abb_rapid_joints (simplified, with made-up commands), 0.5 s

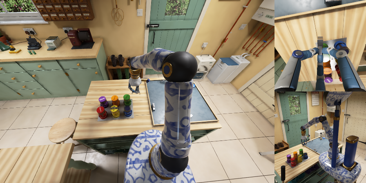R joints 4 27 24 99 -14 56 -115, 511 121 165, 1 0 -100, -78 62 -1, 10, tips 0 -13 145, 11 7 145, -11 6 145. Torso joints 583. Base. Head -4 50. Camera 17 145 743, 64 -5 -77, -8 -100 0
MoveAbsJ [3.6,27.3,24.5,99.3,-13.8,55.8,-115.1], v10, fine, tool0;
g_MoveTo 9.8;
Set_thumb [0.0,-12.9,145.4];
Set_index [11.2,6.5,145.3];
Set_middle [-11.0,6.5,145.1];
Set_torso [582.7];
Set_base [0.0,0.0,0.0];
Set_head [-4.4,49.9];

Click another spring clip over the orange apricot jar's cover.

MoveAbsJ [-9.8,32.7,27.9,87.8,-16.8,62.8,-108.0], v300, fine, tool0;
g_MoveTo 0.0;
Set_thumb [0.0,-0.9,138.5];
Set_index [-3.8,-3.5,135.3];
Set_middle [3.0,-1.5,136.2];
